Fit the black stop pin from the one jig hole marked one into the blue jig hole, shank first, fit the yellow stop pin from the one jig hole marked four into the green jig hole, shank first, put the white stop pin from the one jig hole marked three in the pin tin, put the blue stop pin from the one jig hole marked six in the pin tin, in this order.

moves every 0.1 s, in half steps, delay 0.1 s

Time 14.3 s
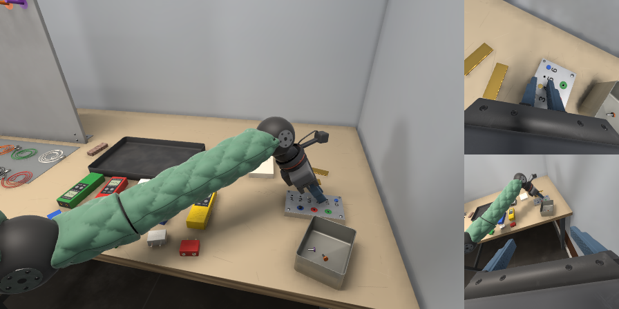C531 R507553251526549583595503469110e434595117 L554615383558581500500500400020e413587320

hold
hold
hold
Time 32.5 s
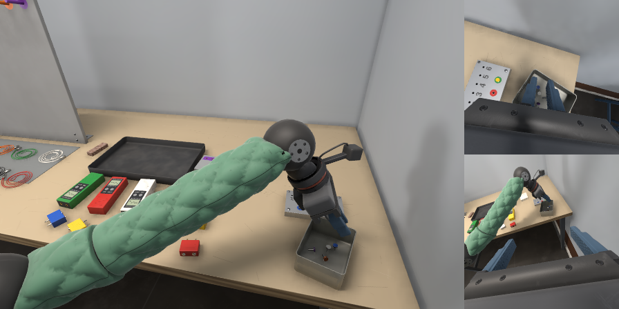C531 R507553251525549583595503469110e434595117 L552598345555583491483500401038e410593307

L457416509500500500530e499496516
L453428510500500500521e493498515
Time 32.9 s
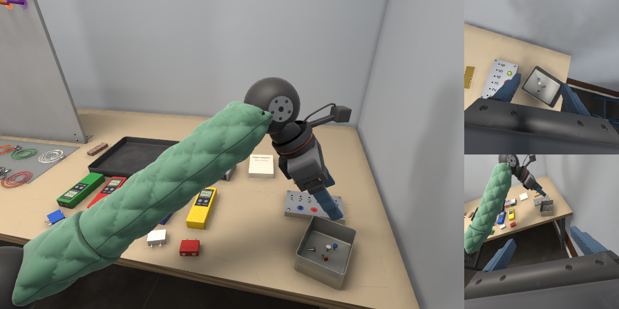C531 R507553251526549583595503469110e434595117 L544584347556583491483501401080e408593310

L487482502
hold
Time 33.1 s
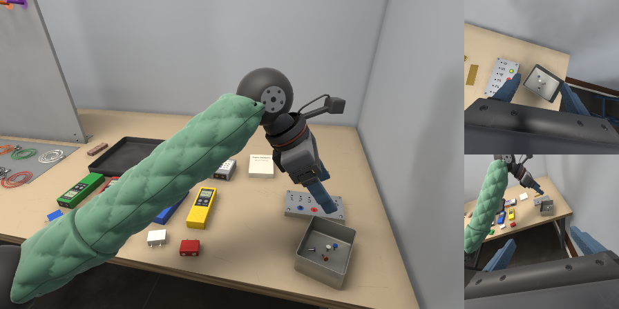C531 R507553251526549583595503469110e434595117 L542582347555583491483501401080e407593310

hold
hold
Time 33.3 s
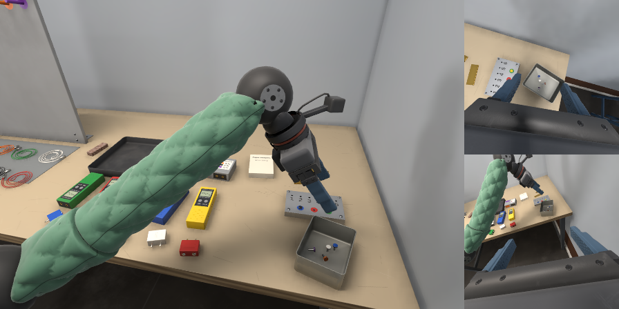C531 R507554251525549583595503469110e434595117 L543582347555583491483500401080e407593310

hold
L496496501
hold
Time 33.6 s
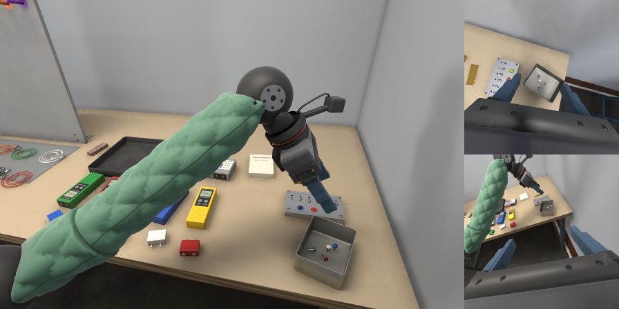C531 R507553251526549583595503469110e434595117 L542582347555583491483500401080e407593310

hold
hold
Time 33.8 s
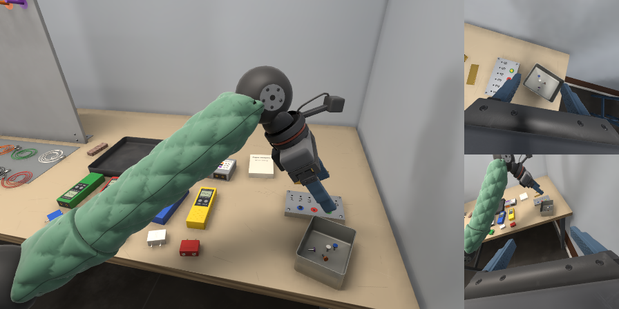C531 R507553251526549583595503469110e434595117 L542582347555583491483500401080e407593310

hold
hold
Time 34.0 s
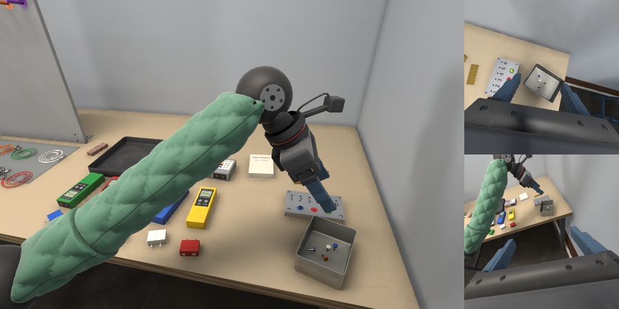C531 R507554251526549583595503469110e434595117 L542582347555583491483500401080e407593310

hold
hold
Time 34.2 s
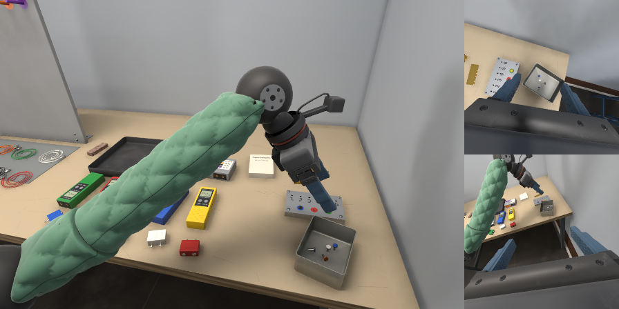C531 R507553251526549583595503469110e434595117 L542582347555583491483500401080e407593310

hold
hold
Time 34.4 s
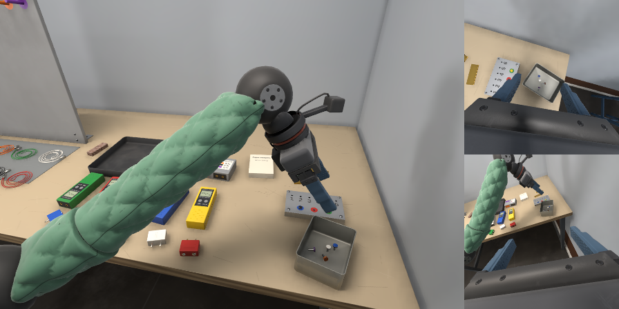C531 R507553251526549583595503469110e434595117 L542582347555583491483500401080e407593310

done
